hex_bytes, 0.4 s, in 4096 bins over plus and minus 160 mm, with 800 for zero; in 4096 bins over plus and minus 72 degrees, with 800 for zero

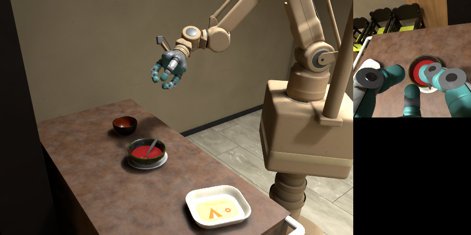R -39 377 995, -45 46 -76, -33 71 62, 22, tips 0 -22 119, 19 11 120, -19 11 120. Camera 1570, 1 46 89, 100 -3 0

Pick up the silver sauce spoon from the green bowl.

7FA7CF83281A81A86FD3F800800800800800800800800800
